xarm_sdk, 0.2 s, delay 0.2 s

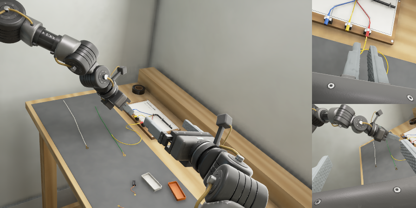R 603 -232 294, 17 98 -7, 95 -18 -27, 110. L 762 107 92, 66 -9 -75, -7 -100 6, 13. Camera 100 -673 738, 61 60 -51, 75 -65 14
right.set_servo_cartesian([602.7, -232.4, 294.5, -104.4, -73.7, 4.1])
right.set_gripper_position(850)
left.set_servo_cartesian([762.1, 107.4, 91.9, 175.4, -41.3, -1.1])
left.set_gripper_position(100)

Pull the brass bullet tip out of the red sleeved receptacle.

right.set_servo_cartesian([602.3, -232.4, 294.4, -104.4, -73.7, 4.1])
left.set_servo_cartesian([769.5, 100.1, 76.2, 179.9, -43.0, -8.0])
